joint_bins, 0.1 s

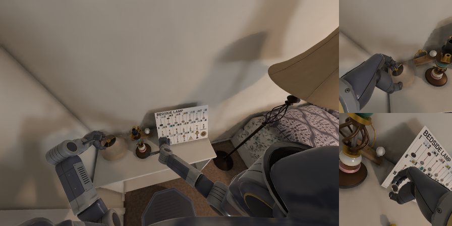R joints -20 3 -16 68 -43 -44 67, 458 -45 98, 14 -2 -99, 98 -11 14, 24, tips 15 26 125, 23 64 125, 6 64 125, -9 40 59, -21 39 53. L joints 12 6 11 108 17 -79 -8, 461 280 304, 4 -20 -98, -98 -17 0, 44, tips 15 -17 124, 24 -76 126, 6 -77 126, -10 -40 66, -21 -39 59. Torso joints 786. Base. Camera 107 -17 902, 62 -15 -77, -23 -97 0

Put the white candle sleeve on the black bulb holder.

131 128 130 141 145 126 100 23 128 128 128 128 128 128 128 128 128 128 128 128 128 128 128 128 128 128 128 128 128 128 118 128 128 128 128 128 128 128 128 128 128 128 128 128 128 128 128 128 128 128
